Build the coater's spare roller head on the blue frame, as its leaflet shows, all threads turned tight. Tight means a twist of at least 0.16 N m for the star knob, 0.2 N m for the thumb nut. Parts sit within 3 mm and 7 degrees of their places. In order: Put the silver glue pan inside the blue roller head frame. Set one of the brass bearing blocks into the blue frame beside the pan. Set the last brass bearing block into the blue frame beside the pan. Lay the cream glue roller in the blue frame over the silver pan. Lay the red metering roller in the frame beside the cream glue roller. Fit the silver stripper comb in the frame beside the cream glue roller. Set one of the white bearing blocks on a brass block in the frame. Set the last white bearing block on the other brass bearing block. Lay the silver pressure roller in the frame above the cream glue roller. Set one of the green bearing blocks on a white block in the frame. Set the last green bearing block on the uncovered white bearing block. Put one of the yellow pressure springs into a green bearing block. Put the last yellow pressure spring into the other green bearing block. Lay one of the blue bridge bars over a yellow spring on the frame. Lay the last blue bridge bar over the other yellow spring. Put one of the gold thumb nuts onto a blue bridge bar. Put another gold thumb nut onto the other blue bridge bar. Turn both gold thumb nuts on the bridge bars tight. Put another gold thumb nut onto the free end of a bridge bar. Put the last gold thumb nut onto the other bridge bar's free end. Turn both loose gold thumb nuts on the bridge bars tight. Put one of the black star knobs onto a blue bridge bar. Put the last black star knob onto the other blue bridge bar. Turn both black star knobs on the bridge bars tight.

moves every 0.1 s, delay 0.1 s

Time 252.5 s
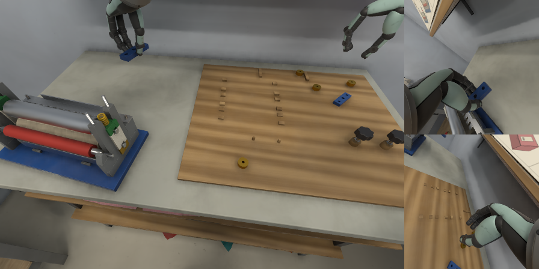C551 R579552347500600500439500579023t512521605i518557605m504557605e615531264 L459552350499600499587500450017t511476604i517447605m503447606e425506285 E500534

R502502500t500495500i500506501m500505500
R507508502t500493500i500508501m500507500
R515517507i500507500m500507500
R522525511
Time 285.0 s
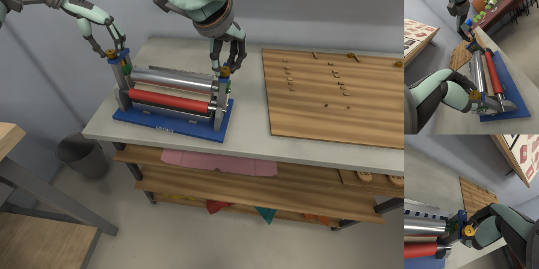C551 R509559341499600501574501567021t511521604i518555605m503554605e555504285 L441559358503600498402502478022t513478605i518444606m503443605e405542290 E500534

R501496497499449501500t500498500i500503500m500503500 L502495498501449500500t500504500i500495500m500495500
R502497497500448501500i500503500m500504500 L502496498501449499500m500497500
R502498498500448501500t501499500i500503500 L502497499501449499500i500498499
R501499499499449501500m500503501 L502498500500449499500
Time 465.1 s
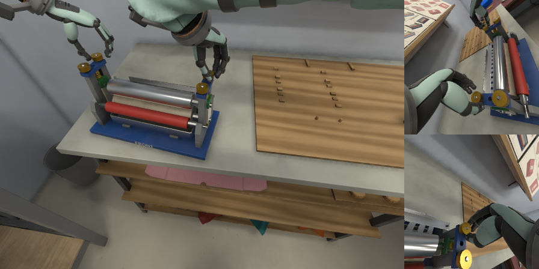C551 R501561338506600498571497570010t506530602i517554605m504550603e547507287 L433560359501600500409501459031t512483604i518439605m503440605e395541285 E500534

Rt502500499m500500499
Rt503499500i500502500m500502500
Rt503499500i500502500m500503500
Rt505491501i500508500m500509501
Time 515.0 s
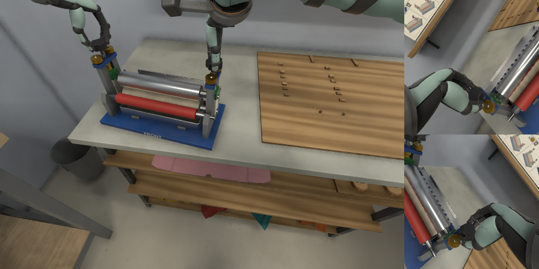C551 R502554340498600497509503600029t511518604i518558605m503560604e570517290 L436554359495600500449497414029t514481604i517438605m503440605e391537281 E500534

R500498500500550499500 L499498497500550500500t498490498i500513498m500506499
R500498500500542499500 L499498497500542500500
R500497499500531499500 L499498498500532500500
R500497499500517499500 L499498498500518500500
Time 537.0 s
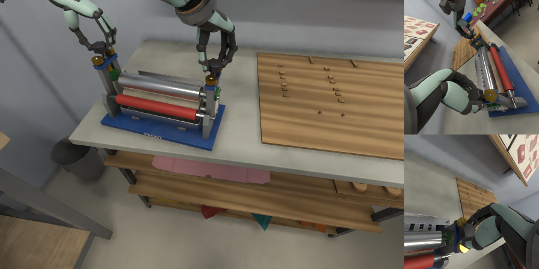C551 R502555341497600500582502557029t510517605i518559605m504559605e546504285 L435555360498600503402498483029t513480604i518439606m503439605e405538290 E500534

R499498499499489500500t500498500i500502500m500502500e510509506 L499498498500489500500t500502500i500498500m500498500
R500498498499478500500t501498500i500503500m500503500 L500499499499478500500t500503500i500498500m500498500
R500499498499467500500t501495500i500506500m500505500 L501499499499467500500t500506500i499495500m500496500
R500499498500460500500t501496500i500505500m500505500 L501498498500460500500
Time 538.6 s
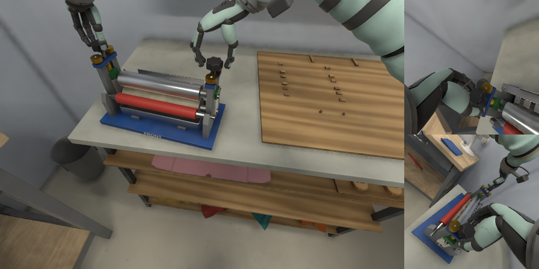C551 R503555340503600499402503519041t512512605i518566605m504566605e577538294 L435554360500600496581498441041t513487604i518434605m504434605e407520286 E500534

R500499498500472500500 L501497498500473501500
R500498498501485500500 L501498497500485501500
L500498497500495500500
L500498498
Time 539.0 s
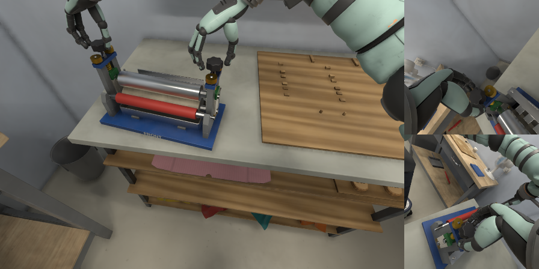C551 R503555339502600500401502485041t512512605i518566605m504566605e569539296 L435554359501600496596498472041t513487604i518434605m504434605e419516289 E500534

hold
Rt501503500i500497500m500497500 Lt500497500i500503500m500503500
Rt501509500i500491500m500492500 L501499498500501500500t500492500i500508500m500509500
R500498499500502500500t500512500i500488500m500488500 L501499498500502500500t500488500i500512500m500512500
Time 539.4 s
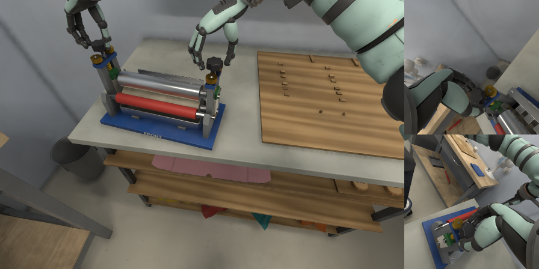C551 R503555339502600500401502485039t512514605i518565605m504565605e569539296 L435554359501600496596498472039t513487604i518435605m504435605e419516289 E500534

R500498499500505500500t500502500i500498500m500499500 L500499498500504500500t500499500i500501500m500500499
R500499498500507500500t501508498i499495498m500500499 L499499498500507500500t500493499i500501499m500498499
R500499499500511500500t502516495i499490497m500498498 L499499499500512500500t501485496i499506498m500499498
R499498499500517500500t503521494i499486496m500495498 L499499499500517500500t501479494i499510497m500504498
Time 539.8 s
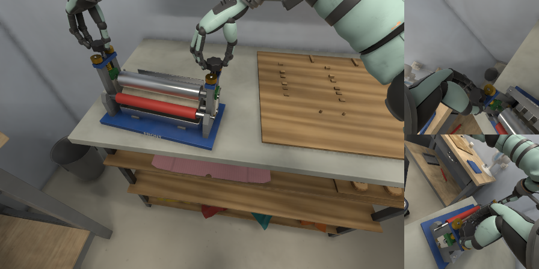C551 R503555339502600500400502494030t512518605i518561605m504561605e570539296 L435554359501600496593498464032t514484605i518440605m504439605e417517289 E500534

R499498499500528500500 L499499498500527500500
R499498499500537500500t502521494i499485496m500493498 L498499498500538499500t501479494i500513497m500507499
R498498499500544499500 L498498499500545499500
R498498499500549500500e509483494 L498498499500549500500t500480495i500514497
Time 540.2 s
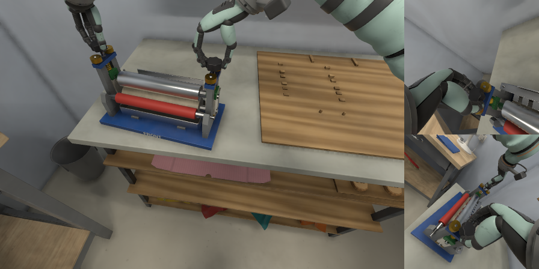C551 R502555340503600498408503540028t513519604i518560605m503559604e577538294 L435554359499600496566497425028t514481604i517440605m504441604e406521286 E500534

R499498499500551500500 L498499498500551500500
R499498500500551500500 L499499498500552499500
R499498500500551500500 L499498498500552499500
R499498500500551500500 L499498499501551499500
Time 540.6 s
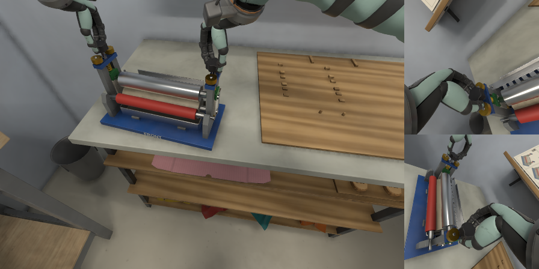C551 R502555340501600497462503593028t512519604i518559605m503558604e579527291 L435555360496600497496497400027t515480604i518439605m503441605e393530281 E500534

R499498500500551500500 L499499499500551499500i499516496
R500498500500551500500 L499499498500552500500
R500498500500551500500 L499498498500552500500
R500498500500550499500t505522494m501495499 L499499498500550500500
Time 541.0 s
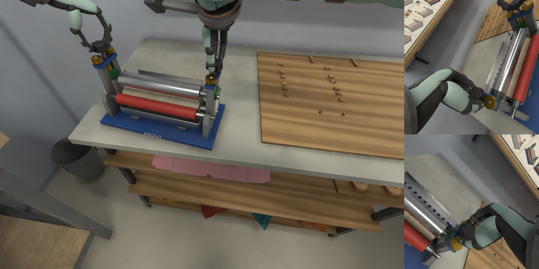C551 R502555340498600497538504593028t511518604i518559605m503558604e566513289 L435555360496600501427497432027t514479604i518439606m503440605e392538282 E500534

R500498499500542499500 L500499498500542499500
R500497499501531500500 L500499498500531500500
R500497499500517500500 L500499498500517501500
L500498497500506501500
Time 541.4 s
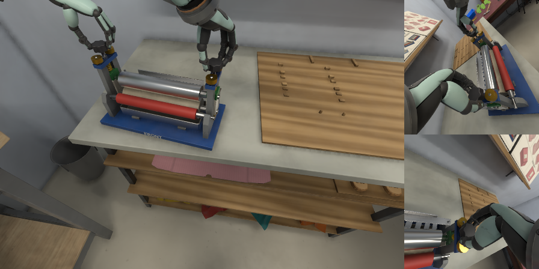C551 R503555340497600499581503558028t511518604i518559605m504559605e548504285 L435555360498600503402498481027t513479604i518439606m503440605e404537290 E500534

R499498499500501500500
hold
Rt506523493
Rt505517496i499490498m500496499 Lt501487497i500513497m500506498
R499498499499499500500t502506499i500497499m500499499 L499499498500499500500t500495499i500504499m500502499
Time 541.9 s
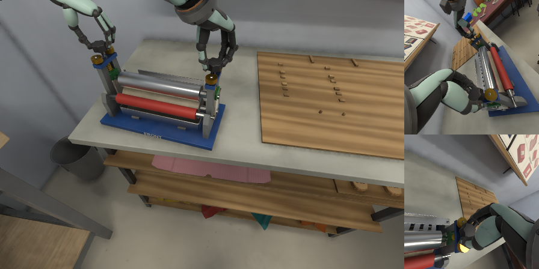C551 R502555340497600500583502556028t511518604i518559605m504559605e546504284 L435555360498600503401498483027t513479604i518439606m503440605e406537290 E500534

R499498499499497500500t500499500i500501500m500501500 L499499498500498500500t500501500i500499500m500499500
R499498499499493500500t500499500i500501500m500501500 L499499498500494500500t500501500i500499500
R500498499499488500500t500498500i500502500m500502500 L500499498500488500500t500502500i500499500m500498500
R500499498500478500500t500498500i500502500m500502500 L500498498500478500500t500503500i500498500m500498500
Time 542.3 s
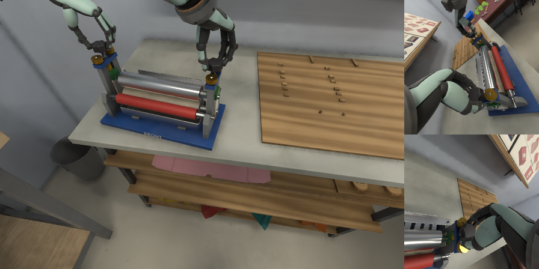C551 R502555341498600499580502560031t511517604i518560605m503560605e547504285 L435555360498600503402498479031t513481604i518437606m503438605e405537290 E500534

R500499498500467500500t500494500i500505500m500506500e534518511 L500498498500468500500t500507500i499495500m500495500
R500499498499458500500t501496500m500505500 L501498498500460500500
R501499498499452501500m500504500 L502498499500455500500i499498499
R501499498500449501500t502500500m500501500 L502498499500454500500i500500499m501500500
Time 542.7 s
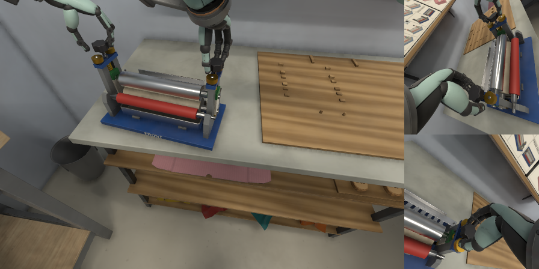C551 R502555340499600497543503590040t511513604i518564605m503565605e561510288 L435555360496600501421497438040t513486604i518432606m503434605e395538284 E500534

R502499498500448501500i500501500 L502498498501455500500i500502500
R502499498500448500500 L501498498501455500500
R502499498500450500500 L501498499500454499500
R501499499499458501500 L501498499500454499500
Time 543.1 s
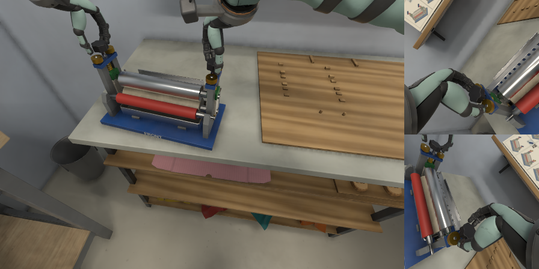C551 R502555340501600498467503594041t513512604i518566605m503566605e578525291 L435555360496600498480498402042t513488604i517433605m504434605e391533280 E500534

R501499499499469501500 L501498499500454500500
R500499499500483501500 L501498499500454500500e529480513
L501498498500454500500
R500499498500499500500 L501498498500454500500
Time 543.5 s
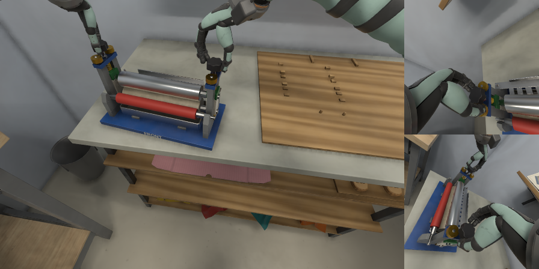C551 R502555340501600498427503568041t513513604i518566605m503566605e581534292 L435555360499600496548498412041t513488604i517433606m504434605e399524283 E500534

L501498498500455500500
L501498498500462501500
R501498499 L501498498500472501500
L500498498500485500500
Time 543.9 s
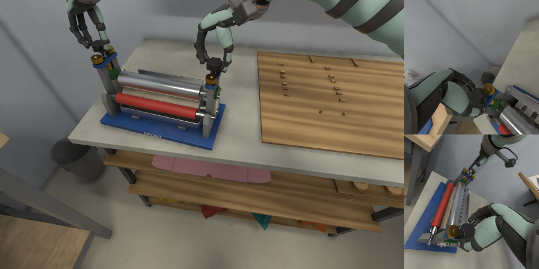C551 R502555340501600498426503568041t513513604i518566605m503566605e580534292 L435555359501600496592498460041t513488604i517434606m504434605e415517288 E500534

L500498498
hold
hold
R500499499500501500500t500503500i500497500m500498500 L500499499500501500500t500497500i500503500m500503500
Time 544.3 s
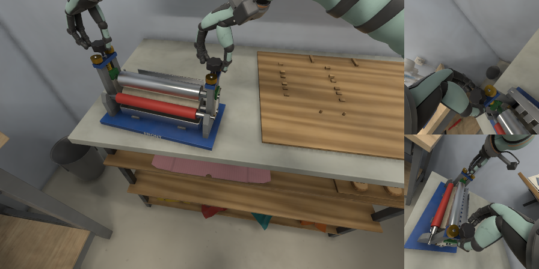C551 R502555340501600498426503568041t513513604i518566605m503566605e581534292 L435554359501600496596498472041t513488604i517434606m504434605e419516289 E500534

R500499499500502500500t500509500i500492500m500492500 L500499499500502500500t500492500i500509500m500509500
R500498499500504500500t500512500i500488500m500488500 L500499498500504500500t500488500i500513500m500512500
R500498499500507500500t500506500i500494500m500494500 L500498498500507500500t500498500i500501500m500499500
R499498499500512500500t501505499i500499500m500503500 L499499498500512500500t500493499i500501499m500498499
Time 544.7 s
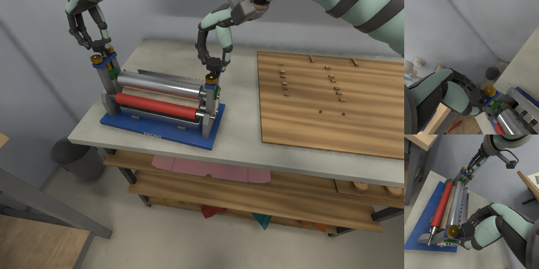C551 R502555340501600497429503570031t513517605i518561605m503560605e580533292 L435555359501600496595498469031t513485605i517441606m504441606e418516289 E500534

R499499499500518500500t502513497i499494498m500501499 L499499498500518500500t501484496i500506497m500499498
R500499499500528500500t503521494i499489497m500498498 L500498499500528500500t501479494i500511496m500504498
R499498499500536499500t503518495i499490497 L499499499500537499500i500510497
R498498500500540499500t502514496i499491497m500498499 L498498499500544499500t501479494i500515496m500507499
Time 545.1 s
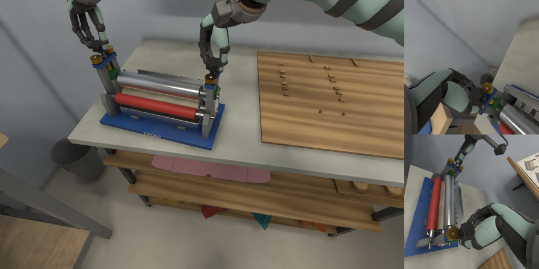C551 R502555340500600497452503588030t512518604i518560605m503560605e579528291 L435555359499600496583498444029t513482604i517440605m504440604e410519287 E500534

R498498500500542500500t502513497i499492498m500499500 L498498499500547500500
R499498500501542500500t503516496i500491498 L499498499501548500500
R499498500501540500500t505518495i500490497m500498499 L500498499500549499500
R500497500500534500500t505520495 L500498499500549499500
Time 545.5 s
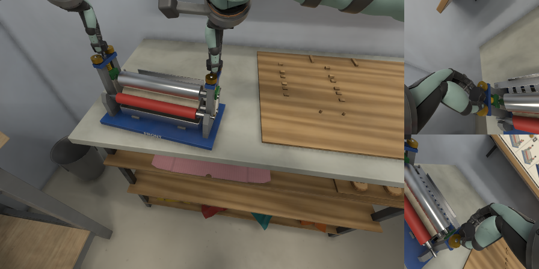C551 R502555340499600497512503599030t511518604i517560605m503560604e570516290 L435555360497600497528498404028t513481604i518440605m504442605e396527282 E500534

R500497500500526500500i499489497 L500498499500548499500
R500497500500514499500 L500498498501540500500
Rt506519495 L500498498501529500500
R500497499500501500500t506520495i500490498 L500498498500517499500
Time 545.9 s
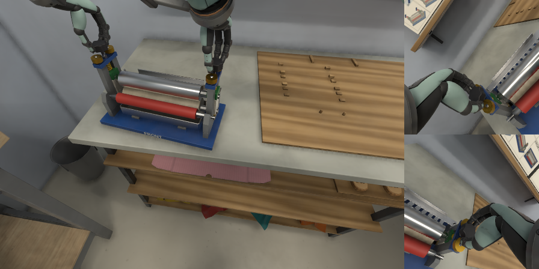C551 R502555340498600498549503587029t510518604i517559604m503560604e560509288 L435555360496600500461498408027t514480604i518439605m504442605e390535280 E500534

hold
hold
hold
R500498499500498500500t503510498i500495499m500499500 L500498498500499501500t500490498i499509498m500503499
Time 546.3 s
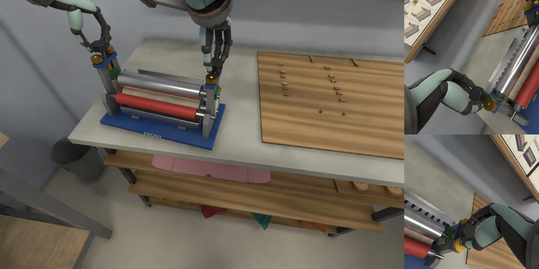C551 R502555340498600498550503587029t511518604i517560605m503560604e559509288 L435555360497600500448498415027t514480604i518439605m504441605e390536280 E500534

R500498499500497500500t500499500i499500500m500499500 L500498498500497501500t500501500i500501500m500501500
R499498499500494500500i500501500m500501500 L500498498499494500500i500499500m500499500
R499498499500488500500t500499500i500502500m500502500 L500498498499489500500t500502500i500499500m500498500
R500498499500478500500t500498500i500502500m500503500 L500498498500478500500t500502500i500498500m500498500
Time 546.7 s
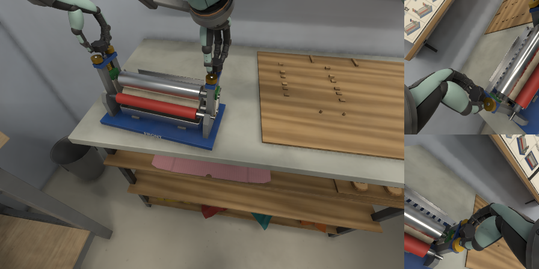C551 R502555340499600498543502590032t510516604i517561605m503560604e561510288 L435555360496600499454498411031t513482604i519437605m503440605e390536280 E500534

R501498498500468501500t500497500i500503500m500503500 L501498498500468500500t500503500i500498500m500497500
R501499498499461501500t500497500 L502498498500462500500t500505500i500496500m500495500
R502499498499459500500t501497500i500502500m500502500 L503498499500460500500i499496500
R502499499500465500500i500502500m500502501 L501498499500465500500
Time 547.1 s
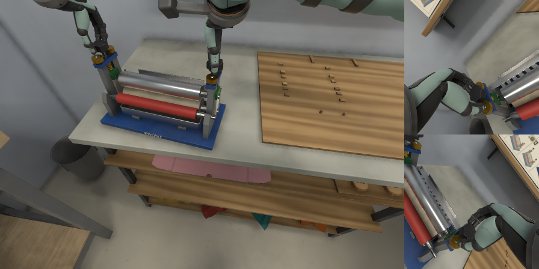C551 R502555340500600497494503600038t511514604i517564605m503564604e572518290 L435555359497600497502497400038t513485604i519434605m503436605e392531280 E500534

R501499499501474501500t502499500 L500497499501474500500i499501500
R500499498500486501500m501502501 L500497499501486500500
R500498498500496500500 L501498498500495500500i500502500
hold
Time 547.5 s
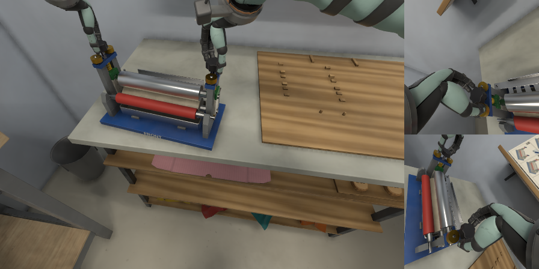C551 R502555340500600497463503593041t512512604i517565605m503566605e578526291 L435554360498600497534498406041t513487604i518433605m503434605e396527282 E500534

Lt499500500
hold
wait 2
L501498500
hold
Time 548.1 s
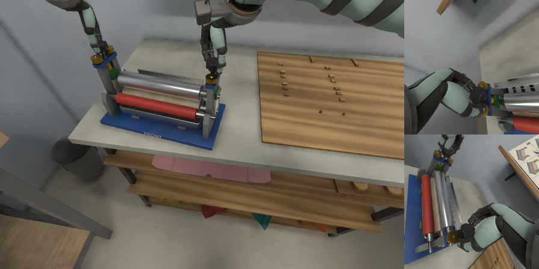C551 R502555340501600498463503593041t512512604i517565605m504566605e578526291 L435555360498600497534498406041t512487604i518434605m503434605e397527282 E500534

hold
hold
R501499499500501500500t500506500i501495500m500494500 L500499498500501500500t500495500i500506500m500505500
R501499499500502500500t500512500i501489500m500489500 L500499498500502500500t500489500i500511500m500511500
R500498499500504500500t500512500i500489500m500488500 L501498499500504500500t500488500i500512500m500512500
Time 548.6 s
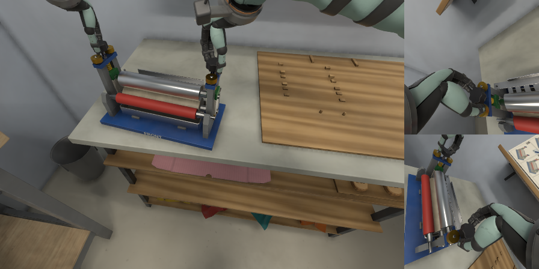C551 R502555340501600497464503593037t513514604i518563605m504564605e578526291 L435555360498600497533498406036t512485604i518436605m503436605e397527282 E500534

R500498499500507500500t500502500i500501500m500501500 L501498499500507500500t500499500i500501500m500499500
R500498499500511500500t502510498i499498499m500501499 L501498499500512500500t501492498i500504498m500498499
R500499499500517500500t503518495i499493497m500499497 L501498498500518500500t502484495i500509496m500500498
R500498499500528500500t503522494i499489497m500495498 L500498498500527500500t502480494i500513496m500504498
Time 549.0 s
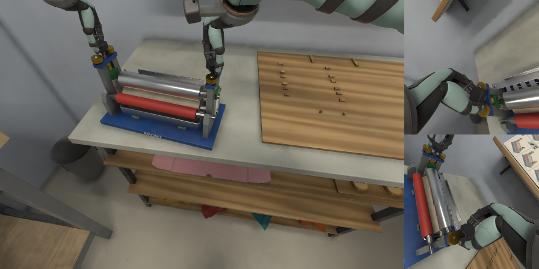C551 R502555340500600497477503597031t512517605i518560605m504561605e577523291 L435555360497600497519497402030t512482604i518439605m503440605e395528282 E500534

R500498500500537500500t503523494i500488497m500493498 L500498499500536500500t502482495
R500498500500541500500t503522494i500487497m500491498 L501498499500541500500t502481495i499517496m501507499
R501498500501542500500t504522494 L501498499501542500500
R502498500501542499500 L501498499501542500500
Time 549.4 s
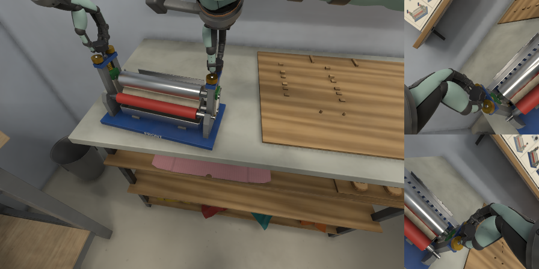C551 R502555340498600497532504595028t509519604i518558605m504561605e567514289 L435555360496600499465497406027t514479604i517439605m503442604e391534280 E500534

R502497499500541500500t508522494 L502498498500541500500
R502497498500535500500 L502498497500535500500t496482494i501518495m500505498
R502497498501526500500t511522494 L503498497500526500500
R502497497501514500500 L503498496500515501500t492483495i501517496
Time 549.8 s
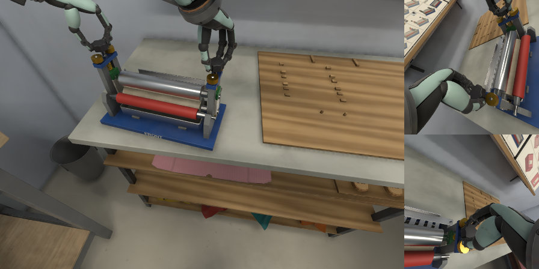C551 R503555340497600498577503564026t506520604i519556604m504560605e551505285 L435555360497600501421499439025t519478604i516438605m503443604e394538282 E500534

R502497497 Li501518495m501503499
R502497497500501500500t513521493 Lt491482495i501517496
hold
Rt511516496i498493498m500493498 Lt495487496i501513497m500502499
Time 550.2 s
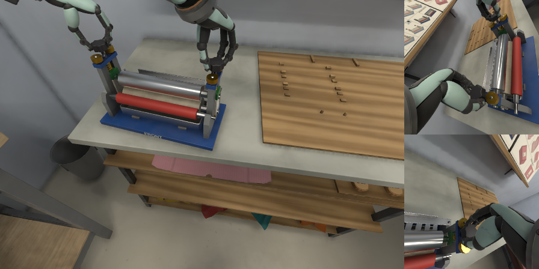C551 R502555340497600499582503558026t507520604i519556605m504561605e547504284 L435555360497600502417499445025t518479604i515438605m503443604e396538284 E500534

Rt503505499i499497499m500497499 Lt498496499i501505500m500501500
Rt499499500i500501500m500501500 Lt501501500i501500500m500500499
Rt499499500m500501500 Lt500501500i500499500m500499500
Rt499498500i500501500m500502500 Lt500502500i500499500m500498500
Rt500498500i500502500m500502500 Lt500502500i500498500m500498500
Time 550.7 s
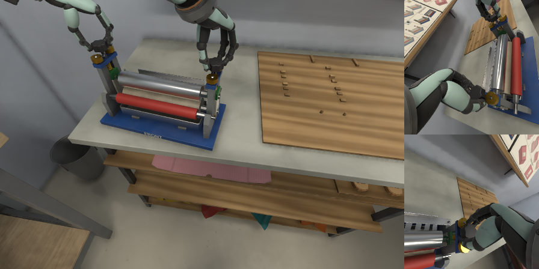C551 R502555340497600499582503558030t507518604i519558605m504562605e547504284 L435555360497600502416499445029t518480604i515436606m503441604e396539284 E500534

Rt500494500i500506500m500505500 Lt499506500i501496500m500494500
Rt503494500i499508500m500504500 L501498498t497506500i502496499m501493500
Rt504496500m500502499 Lt496505500i502498499m501494500
Rt504499501i499503501m500500499 Lt496503500i502501499
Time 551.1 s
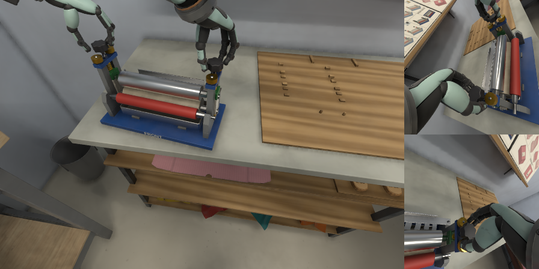C551 R502555340497600499582503557040t508513604i519565605m504566605e547504285 L435555360497600502416498446039t517485604i516432605m503435605e396539285 E500534

Rt503500500i499500500 Li501502500m500499500
hold
Rm500500501
Rt501500500 Lt499500500
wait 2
R501496499 L501496498
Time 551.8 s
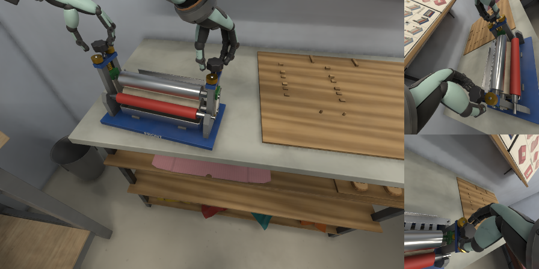C551 R502555340497600499582503557041t512512604i518566605m504566606e547504285 L435555360496600502416498446041t513487604i518434605m504433605e396539285 E500534

R502493498 L501492497500499500500
R507490496500497500500 L502489493500496500500
R514488494500492500500 L504488486500492500500
R525490490500485500500e540501501 L506489474500483499500
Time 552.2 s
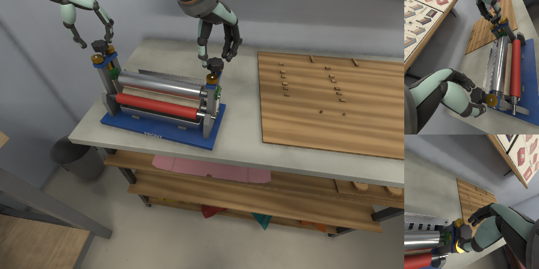C551 R504552340498600499580503560041t512512604i518566605m504566606e548503284 L436552358497600501419498442041t513487604i518434605m504433605e395537284 E500534

R537493486501478500500 L508492461500474499500e470489472
R549494482501472500500 L510493450500467498500
R557494478500466499500 L511492443500463498500
R560495477500464499500 L510493447499465498500
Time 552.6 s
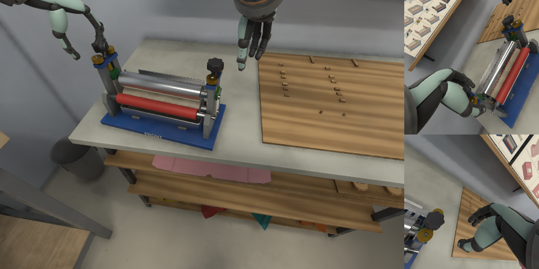C551 R522550334498600499552501585041t512512604i518566605m504566606e574504282 L439549340498600501450500413041t513487604i518434605m503433605e383532271 E500534

R559494479500465499500 L509494457499471498500
R552495482500469499500 L506496470499479499500
R542496485500474499500 L503497482499487499500
R529497489499482499500 L500497492
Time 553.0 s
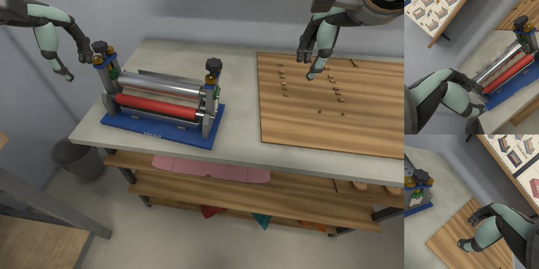C551 R545548325500600501504499600041t512512604i518566605m504566606e606516268 L442547324500600500487500401041t513487604i518434605m503433605e377525262 E500534

R517497493499489500500 L499498497
R507498497
R501498499500499500500
hold
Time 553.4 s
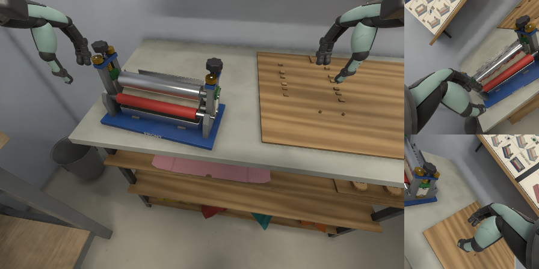C551 R552547323500600500490500599041t512512604i518566605m504566606e615520258 L442547323500600500489500401041t513487604i518434605m503433605e378524262 E500534

hold
R500499498
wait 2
L499498499
hold
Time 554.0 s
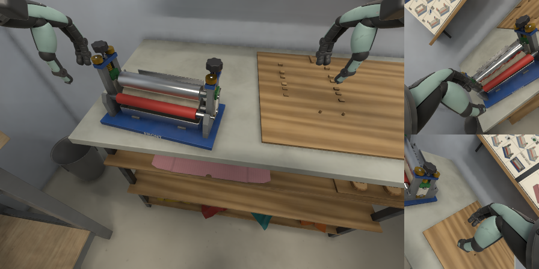C551 R552547323500600500490500599041t512512604i518566605m504566606e615520258 L442547323500600500489500401041t513487604i518434605m503433605e378524262 E500534

hold
hold
hold
hold
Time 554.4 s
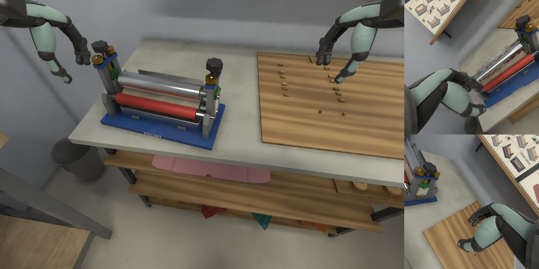C551 R552547323500600500490500599041t512512604i518566605m504566606e615520258 L442547323500600500489500401041t513487604i518434605m503433605e378524262 E500534

hold
hold
hold
hold
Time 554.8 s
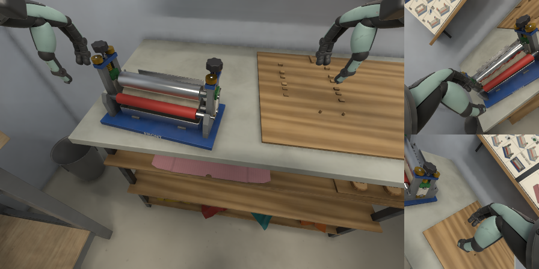C551 R552547323500600500490500599041t512512604i518566605m504566606e615520258 L442547323500600500489500401041t513487604i518434605m503433605e378524262 E500534

done
